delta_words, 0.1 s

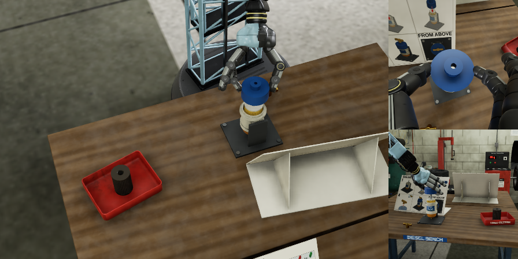R 136 1339 1194, -3 69 -72, -100 -5 0, 73, tips 0 -51 176, 30 95 176, 0 46 177, -30 94 176. Camera 1571, -2 79 61, 100 3 0

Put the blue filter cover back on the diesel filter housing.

R down 23 tipaway 0 close 15t500536492i500500500m500449482r500500499
